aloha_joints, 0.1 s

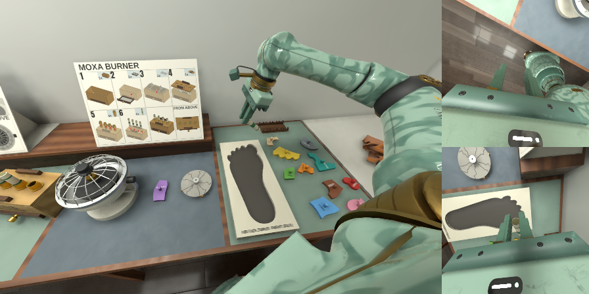R joints 103 72 -81 108 128 -102 -4, 497 -342 212, 21 19 -96, 94 -32 14, 16. L joints 1 118 19 122 148 -100 56, 385 365 260, 0 2 -100, -20 -98 -2, 38. Torso joints 267. Base. Head -32 45. Camera 165 -43 505, 61 -37 -70, -52 -85 0
[0.015, 2.056, 0.337, 2.123, 2.575, -1.743, 0.979, 0.34, 1.805, 1.253, -1.415, 1.888, 2.232, -1.774, -0.065, 0.15, 0.267, 0.000, 0.000, 0.000, -0.551, 0.780]

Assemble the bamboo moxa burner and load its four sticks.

[0.015, 2.055, 0.336, 2.123, 2.575, -1.743, 0.978, 0.34, 1.809, 1.215, -1.400, 1.932, 2.163, -1.676, 0.110, 0.00, 0.267, 0.000, 0.000, 0.000, -0.549, 0.780]
